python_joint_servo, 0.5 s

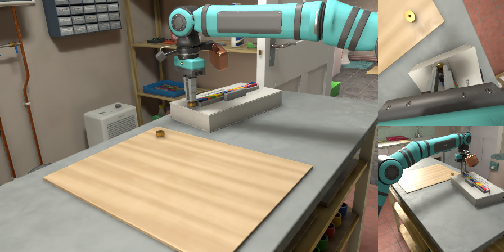R joints -14 32 57 0 91 122, 934 220 91, 0 0 -100, 95 -30 0, 13. Base. Camera 235 954 377, 65 -67 -35, -73 -68 -6
arm.servo_j([-0.247, 0.551, 0.996, -0.001, 1.593, 2.122])
arm.gripper.move(0.013)
base.move(0.000, 0.000, 0.000)

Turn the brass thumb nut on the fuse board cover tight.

arm.servo_j([-0.247, 0.549, 1.000, 0.000, 1.589, 0.939])
